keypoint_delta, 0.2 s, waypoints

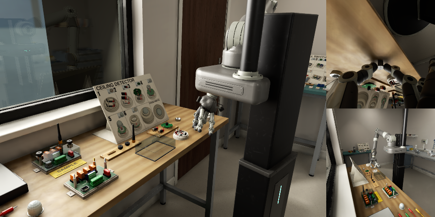R 186 524 1241, -42 90 -14, 19 -6 -98, 15, tips 0 -21 176, 30 124 157, 0 17 178, -30 119 162. Base. Camera 550, 0 32 95, 100 -1 0

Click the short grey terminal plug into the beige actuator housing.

R500501499504499486498501515t500505500i500500500m500494500r500505495 B500500500
